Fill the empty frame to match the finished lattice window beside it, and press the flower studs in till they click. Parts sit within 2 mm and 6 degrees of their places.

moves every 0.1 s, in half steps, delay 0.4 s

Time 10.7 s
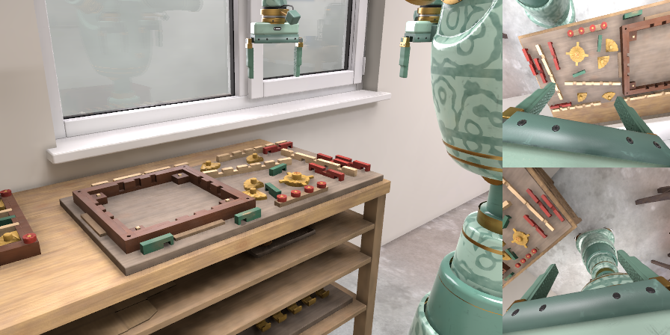C520 R609540526500600500597500524110e672486560 L514540527500600501403500476110e504458460

hold
B499501499
B497505496
L500500498 B494510493
B490515489
B487520486
R500498496 B485524483
B483528480
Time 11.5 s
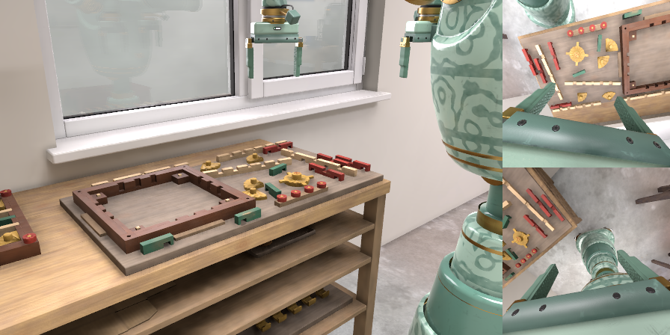C520 R609540525500600500597500523110e672486559 L513540527499600501403500477110e504458460

B481531478
B480533476
B479534475
B478535475
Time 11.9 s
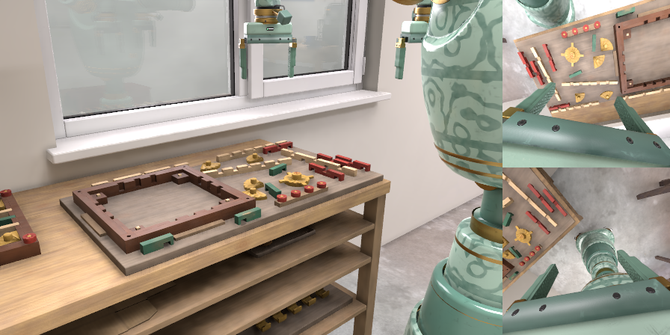C520 R604540518500600500598500519110e669486550 L509540525500600501402500481110e497458458

B478535475
B479535475
L500498500 B480534476
B481531478
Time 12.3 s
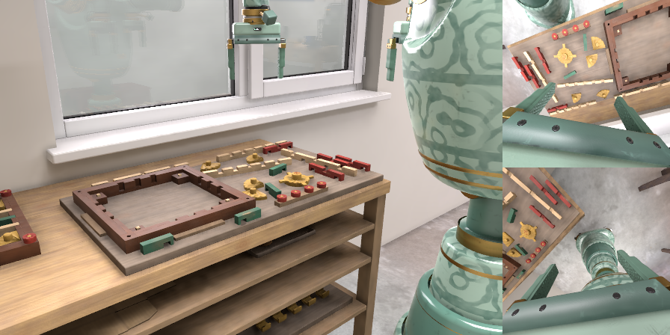C520 R596540509500600500599500512110e664486536 L501540522500600501401500488110e485458457

B482528480
B485525482
B487521485
B490516488
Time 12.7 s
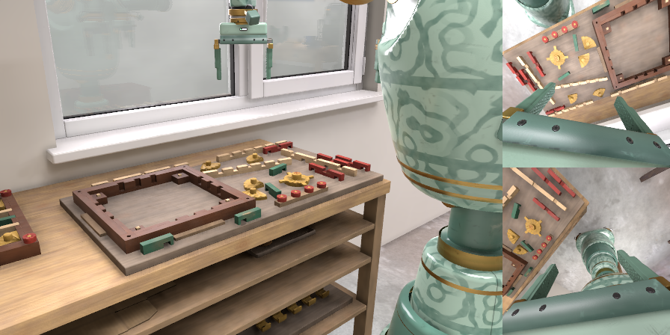C520 R587540499500600500600500504110e657486522 L494540520500600501400500496110e473458456

B493511492
B496506496
hold
hold
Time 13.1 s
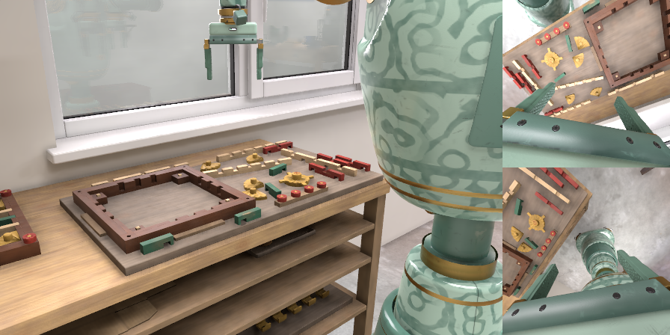C520 R581540493500600500600500499110e651486511 L488540519500600501400500501110e464458456

hold
hold
hold
R508500501
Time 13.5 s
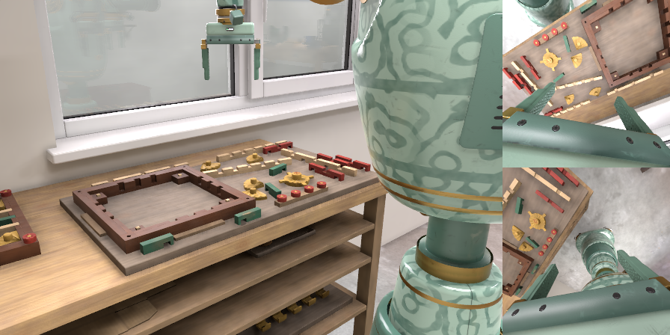C520 R580540492500600500600500498110e649486508 L487540518500600501400500502110e461458456

R522500504
R547498513
R573498519
R592500523
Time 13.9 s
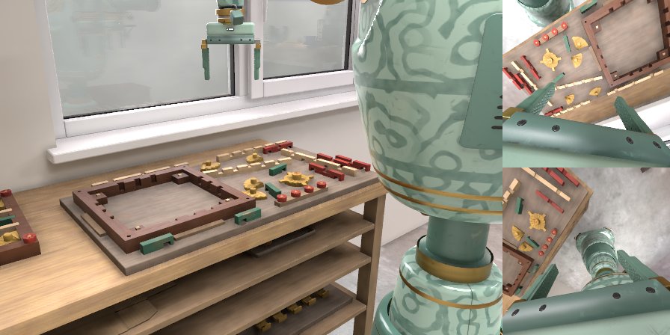C520 R580540492500600500600500498110e649486509 L487540519500600501400500502110e461458456

R602500526e606498480
R604500526
R602500526
R602498526
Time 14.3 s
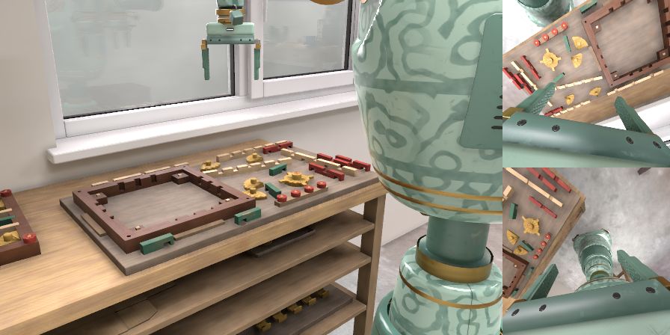C520 R592540495500600500600500498110e660485508 L487540519500600501400500502110e461458456

R602500526
R596500525
R584500522
R557498516
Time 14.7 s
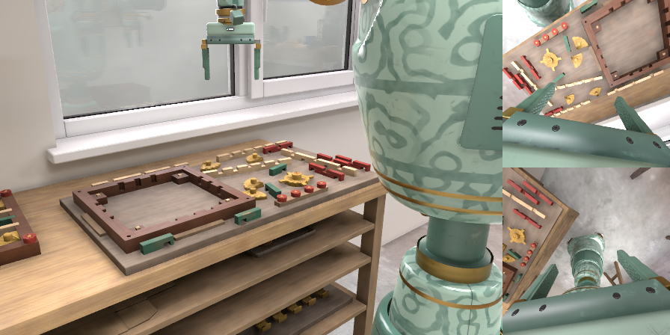C520 R614540501499600500600501498110e683484502 L487540519500600501400500502110e461458456

R529498507
R512498503
hold
R500500500
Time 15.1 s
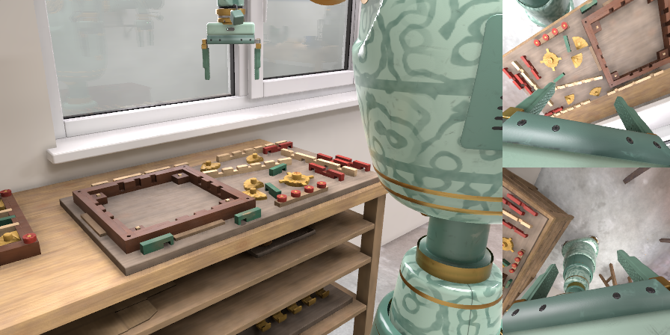C520 R633540506499600500600501498110e702481491 L488540519500600501400500502110e461458456

hold
hold
L498498500
L492498503502498500500
L481498506506494499500
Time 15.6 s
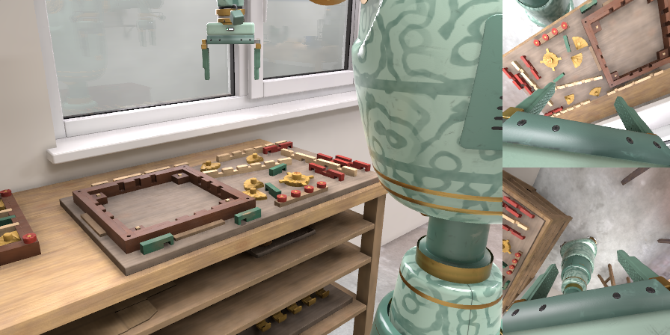C520 R636540507500600500600500498110e705481488 L488540519500600501400500502110e461458456

L471500507510492499500e488512477
L465500511512490499500e488512475
L459500512512488497500e487518473
L454504514514488497500e483530466
L450510517518486498500e483538466
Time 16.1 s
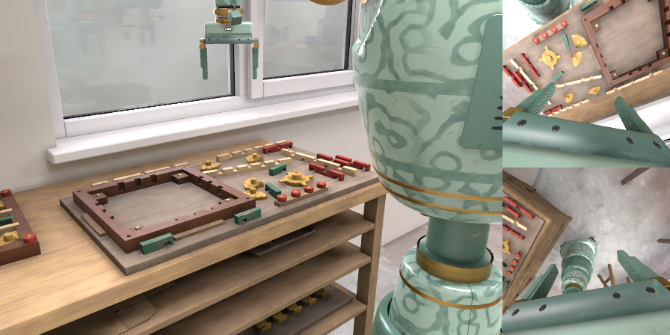C520 R636540507500600500600500498110e705481488 L486540519500600503400500500110e460459455

L452516519518486496500e483548466
L458520522519488494500
L465526527521490494500e488558475
L475532534521492494500e492564483
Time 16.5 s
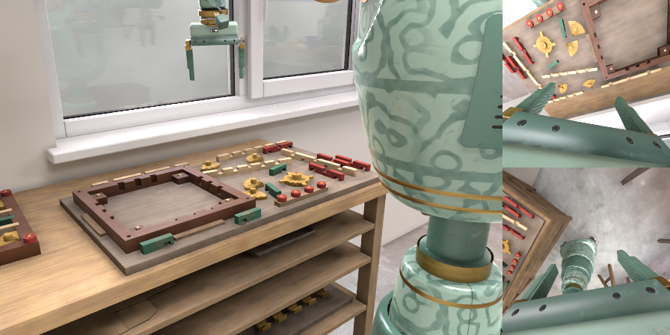C520 R636540507500600500600500498110e705481488 L476540522501599513400502492110e457464448

Re500506500 L490536543521494494500
L505540551519498494500
L521542558517502494500e508574525
L536542564515508495500e512552539
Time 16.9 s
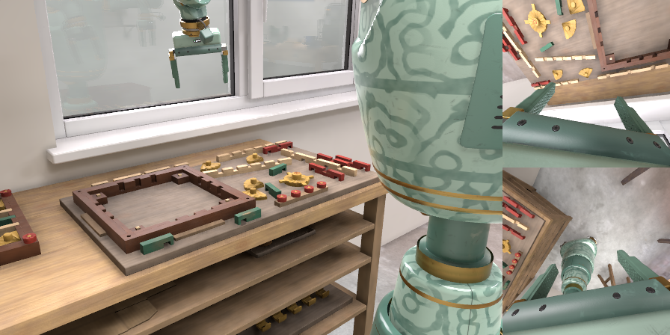C520 R636540507500600500600500498110e705481488 L467545527504596527402509483110e454475442

L554542565510514497500e519550554
L567548557502520496500e524548561
L572548543494526497500e530538569
L577548532486532501500e533524574
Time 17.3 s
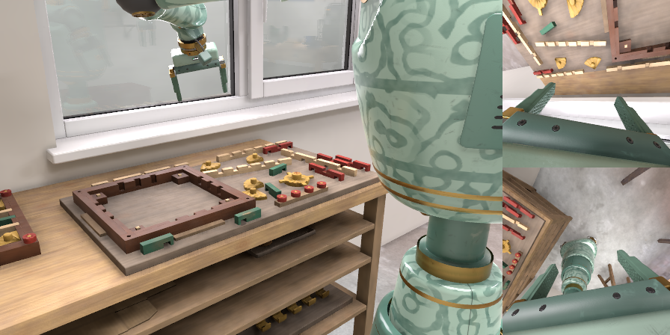C520 R636540507500600500600500498110e705482488 L467554537508592539403516483110e454493444

L574540521482536504500e535508576
L565530514479536508500e537496576
L553518511481538510500e537486572
L541504512483536512500e538476568
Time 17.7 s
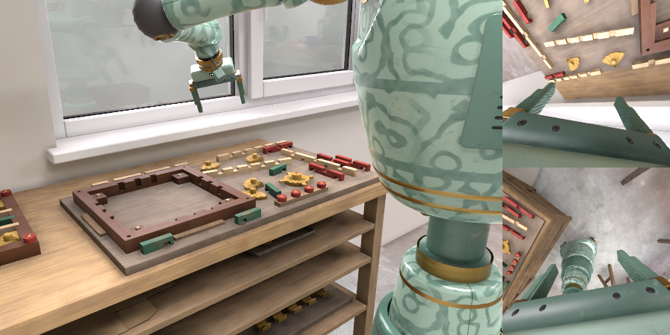C520 R636540507500600500600500498110e705482488 L480564549517590539402519498110e459503457

L527492515485534515500e538470562
L515482515486532517500e537464556
L506474517488528517500e534462547
L498470516491522515500e530462539
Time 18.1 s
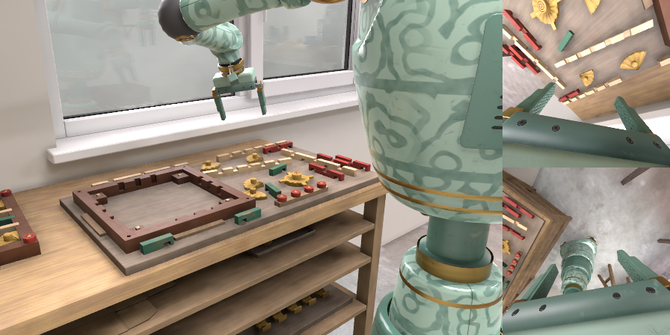C520 R636540507500600500600500498110e705482488 L495571554521596520404516523110e467503474

L492468515492518515500e529462535
L491468515497516514500e522464524
L491472513497512512500e518474518
L491478509497508508500e513480511
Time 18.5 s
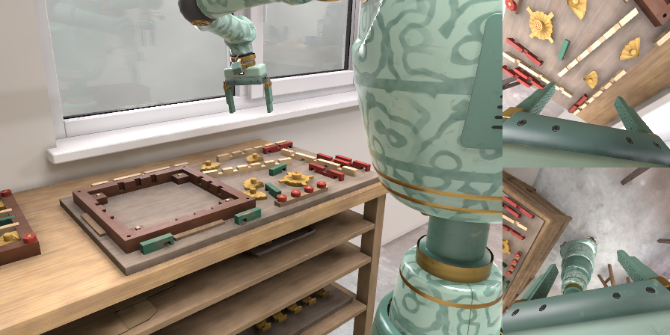C520 R636540507500600500600500498110e705482488 L499568558512599506411508544110e475495486

L493484505497506506500e509486507
hold
hold
hold
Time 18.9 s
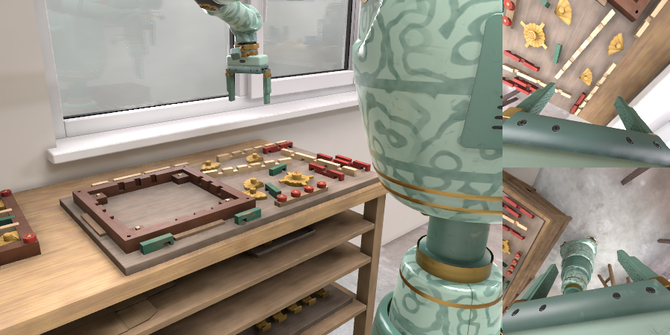C520 R636540507500600500600500498110e705482488 L497561561503600501416502554110e480488492

L498514500
L500532498
L500554498
L502572500502500500460
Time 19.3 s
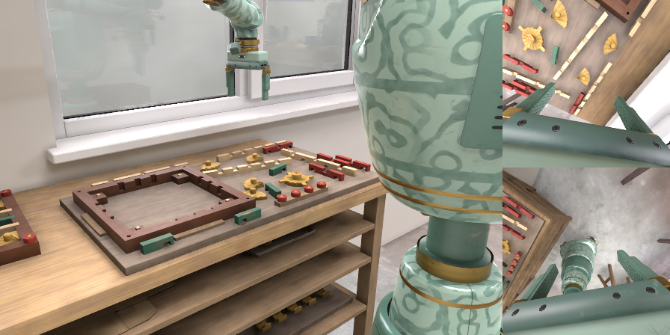C520 R636540507500600500600500498110e705482488 L496559562500600500418500557110e481486493

L502588500502500500460
L500594500500500500460
L500590500500500500460
L500580498502500500469
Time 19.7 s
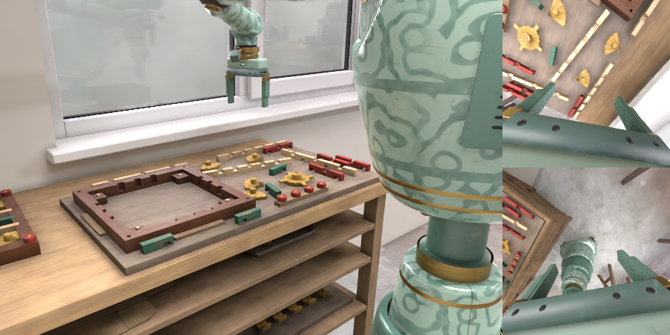C520 R636540507500600500600500498110e705482488 L496566562500600499418500557110e483490494

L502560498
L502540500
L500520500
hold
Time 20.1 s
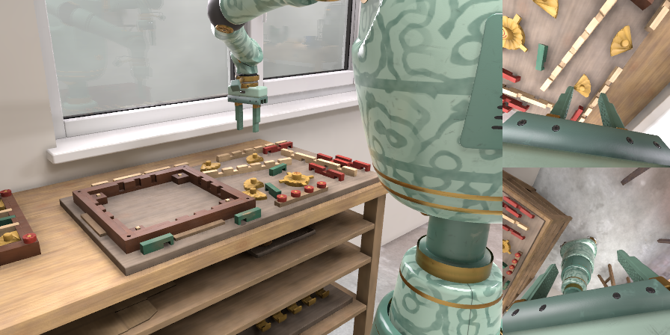C520 R636540507500600500600500498110e705482488 L496586562500600499418500557032e489501496

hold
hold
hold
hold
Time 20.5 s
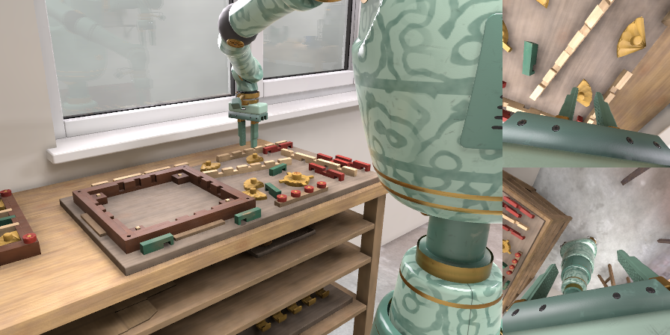C520 R636540507500600500600500498110e705482488 L496596562500600500418500557030e494508497

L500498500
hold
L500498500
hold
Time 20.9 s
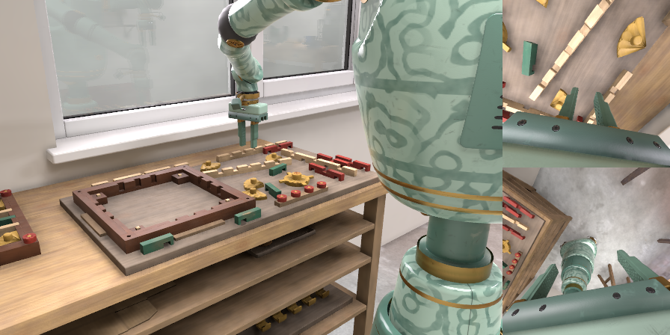C520 R636540507500600500600500498110e705482488 L496596562500600500418500557030e493508497

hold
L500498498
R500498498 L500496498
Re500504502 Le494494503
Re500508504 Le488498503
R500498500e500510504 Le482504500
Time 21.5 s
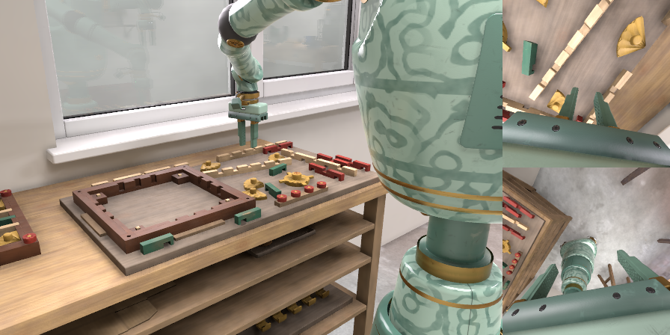C520 R636540507500600500600500498110e705482488 L496596562500600500418500557030e493508497

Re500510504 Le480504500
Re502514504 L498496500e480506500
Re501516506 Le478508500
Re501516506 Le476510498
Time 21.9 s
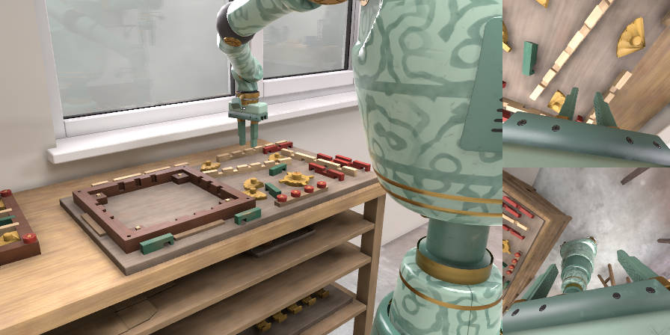C520 R636540507500600500600500498110e705482488 L496595562500600500418500557030e492507497

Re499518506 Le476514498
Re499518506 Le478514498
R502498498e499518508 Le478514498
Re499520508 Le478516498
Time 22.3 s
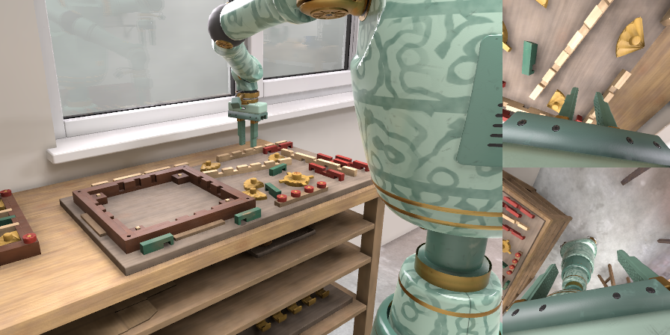C520 R636540507500600500600500498110e705485489 L496595562500600500418499557030e487509497

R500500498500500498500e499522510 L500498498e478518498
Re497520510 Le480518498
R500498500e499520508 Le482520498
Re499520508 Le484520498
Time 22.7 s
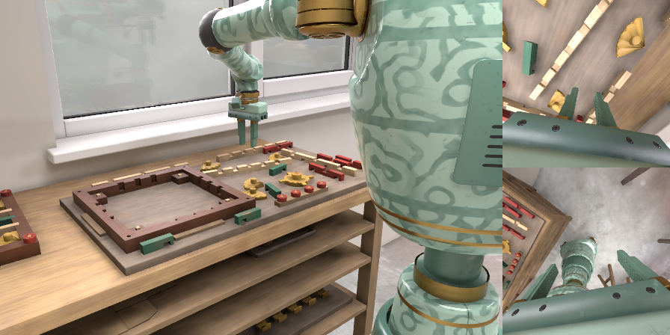C520 R636540507500600500600500498110e706489490 L496595562500600501418500557030e482512496

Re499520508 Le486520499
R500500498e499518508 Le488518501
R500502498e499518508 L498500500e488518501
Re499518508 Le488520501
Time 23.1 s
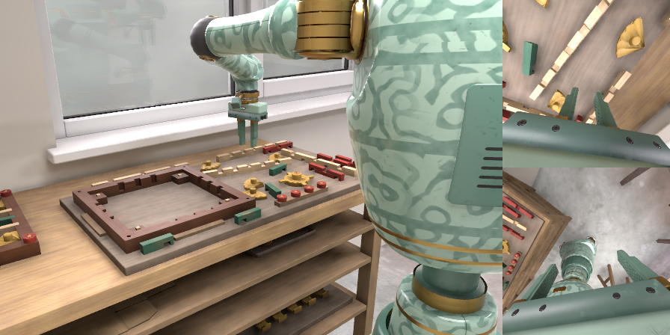C520 R636540507500600500600500498110e705494492 L496595562500600500418500557030e478516496

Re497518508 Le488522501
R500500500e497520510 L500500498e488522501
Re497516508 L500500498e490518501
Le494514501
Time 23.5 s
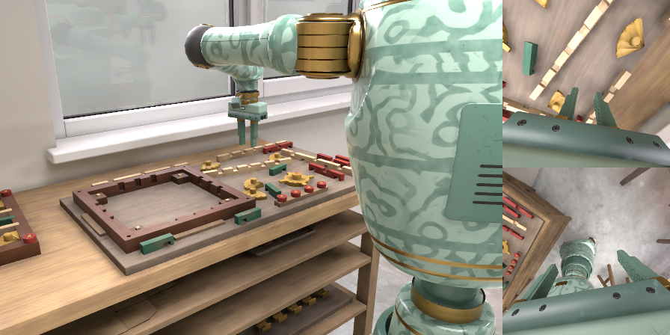C520 R636540507500600500600500498110e705498494 L496595562500600500418500557030e475520496

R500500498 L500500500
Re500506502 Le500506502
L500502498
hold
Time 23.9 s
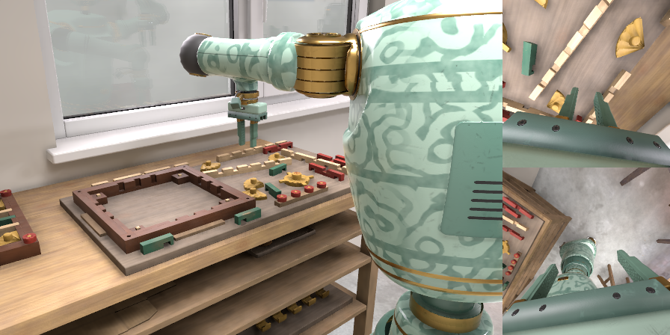C520 R636540507500600500600500498110e705502496 L496595562500600500418500557030e472524495

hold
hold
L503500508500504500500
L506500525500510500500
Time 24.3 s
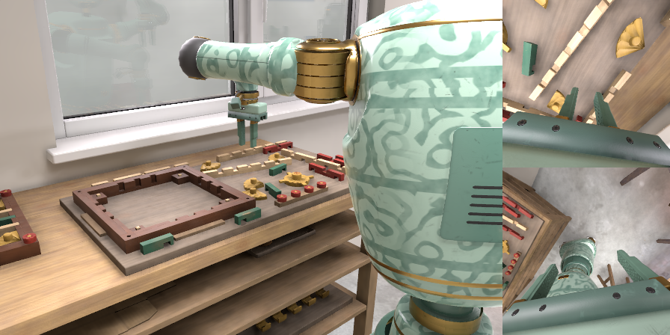C520 R636540507500600500600500498110e704503496 L496596562500600500417500556030e471526495

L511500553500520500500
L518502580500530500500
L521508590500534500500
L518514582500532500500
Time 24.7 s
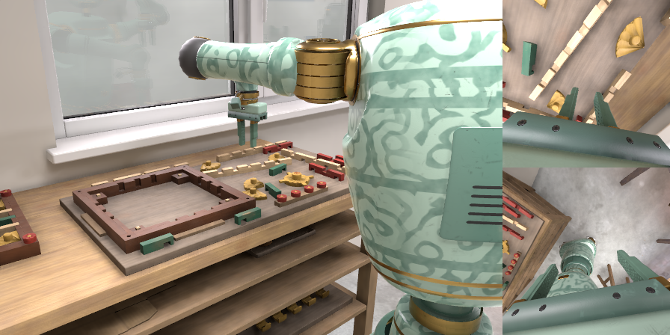C520 R636540507500600500600500498110e704503496 L496595562500600500418500557030e472526496

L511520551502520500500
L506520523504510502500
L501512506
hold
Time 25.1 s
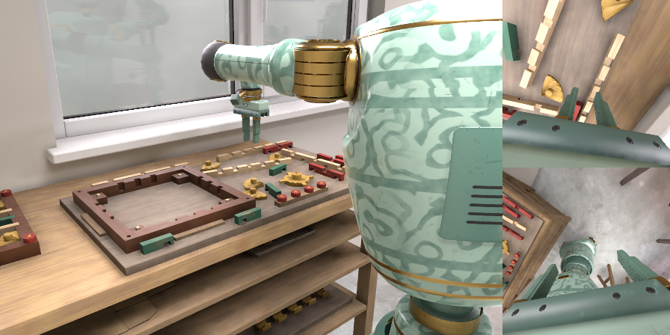C520 R636540507500600500600500498110e704503496 L499596578501600499431501572030e485529508

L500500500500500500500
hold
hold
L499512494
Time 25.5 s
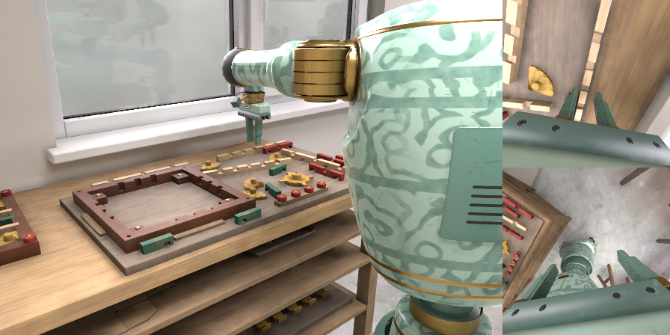C520 R636540507500600500600500498110e704503496 L501600585500600500439500579030e494533514

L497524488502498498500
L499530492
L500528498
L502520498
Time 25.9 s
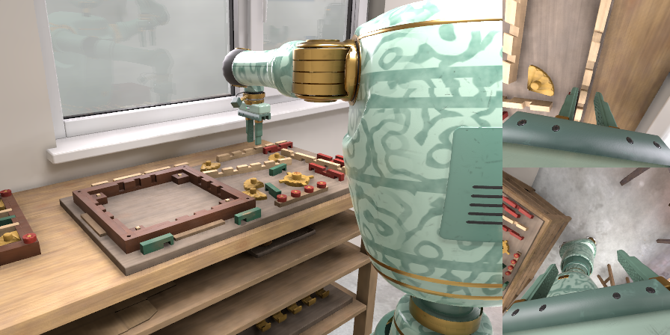C520 R636540507500600500600500498110e704503496 L501600585500600500439500579030e494533514

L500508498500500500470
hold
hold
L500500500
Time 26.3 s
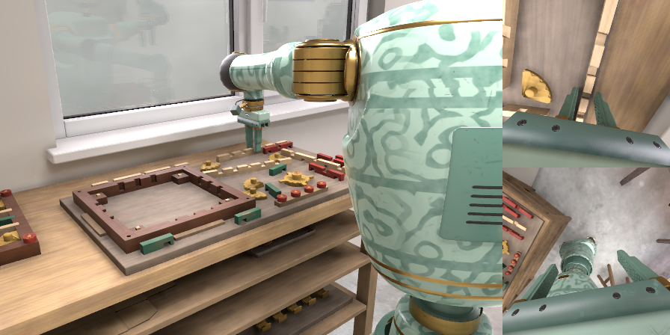C520 R636540507500600500600500498110e704503496 L501606583501600501438500579030e493536513

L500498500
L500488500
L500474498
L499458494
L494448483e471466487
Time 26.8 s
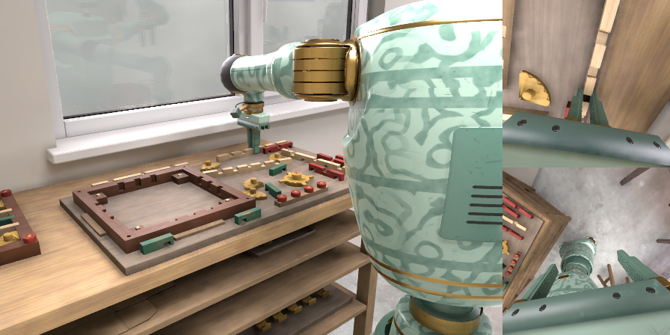C520 R636540507500600500600500498110e704503496 L501607583501600501438500579013e493536513

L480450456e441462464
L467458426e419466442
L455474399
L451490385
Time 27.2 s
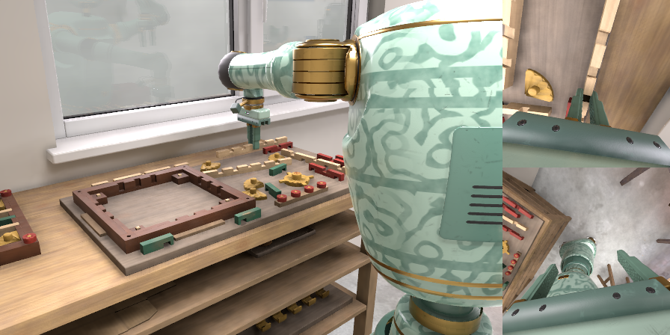C520 R636540507500600500600500498110e704503496 L501602583500600501438500579013e491534512

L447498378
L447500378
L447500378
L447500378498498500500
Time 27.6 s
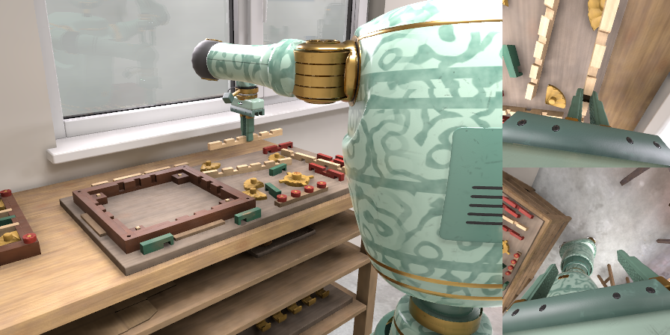C520 R636540507500600500600500498110e704503496 L494594569500600502438499579013e475527499

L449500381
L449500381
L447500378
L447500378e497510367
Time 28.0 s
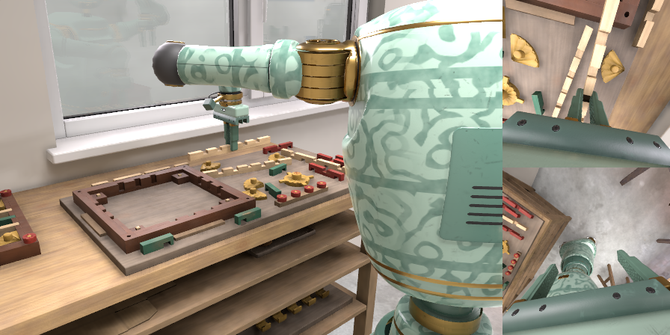C520 R636540507500600500600500498110e704503496 L483593543500600502438499579013e459527475

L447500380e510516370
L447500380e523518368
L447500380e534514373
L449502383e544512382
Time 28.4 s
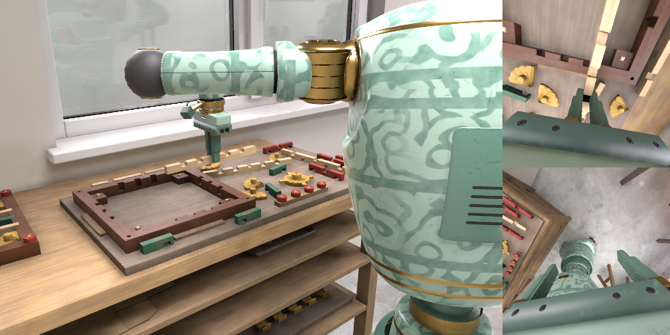C520 R636540507500600500600500498110e704503496 L473593517500600502438499578013e453528447

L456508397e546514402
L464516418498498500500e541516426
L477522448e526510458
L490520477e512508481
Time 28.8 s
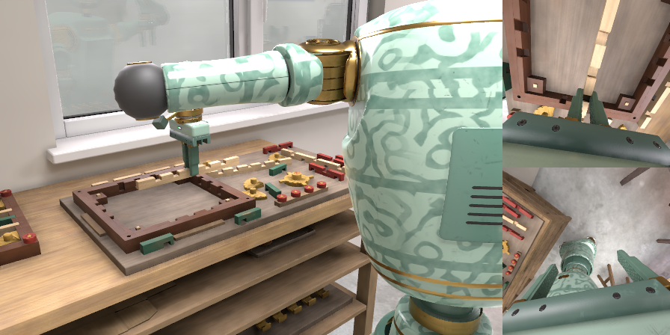C520 R636540507500600500600500498110e704503496 L461593492501600501438499578013e458532419

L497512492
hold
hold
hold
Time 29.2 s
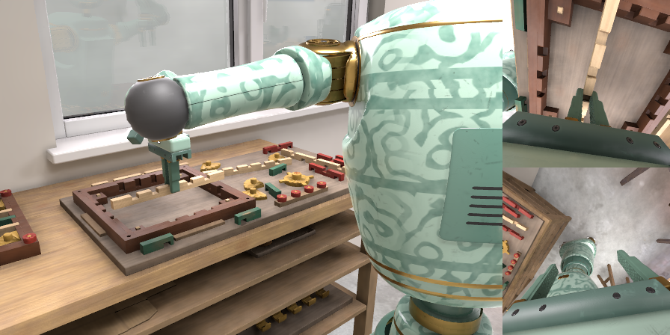C520 R636540507500600500600500498110e704503496 L454597474501600501437500578013e467535402

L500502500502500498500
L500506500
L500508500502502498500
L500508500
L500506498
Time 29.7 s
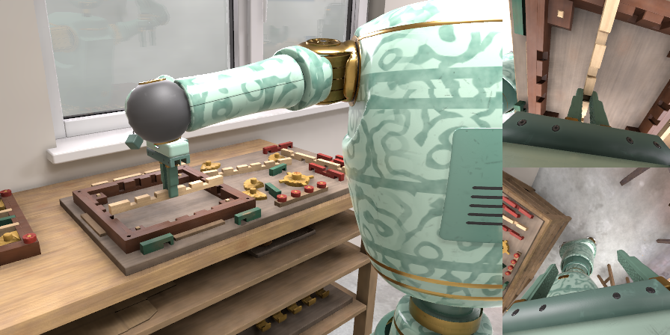C520 R636540507500600500600500498110e704503496 L454598473501600500437500578013e467536402

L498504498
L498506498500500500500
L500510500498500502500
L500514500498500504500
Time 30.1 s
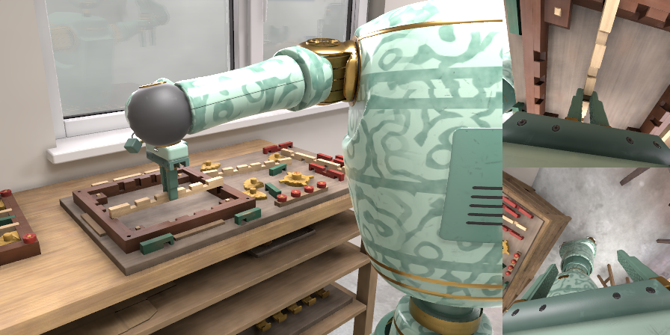C520 R636540507500600500600500498110e704503496 L454600473502600502437500578013e468537402

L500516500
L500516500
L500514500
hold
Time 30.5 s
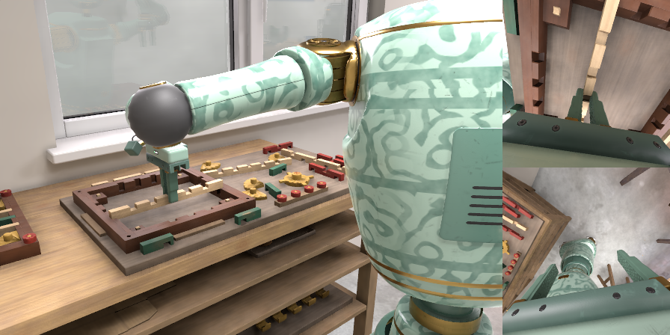C520 R636540507500600500600500498110e704503496 L453602473501600501438500578013e467537402

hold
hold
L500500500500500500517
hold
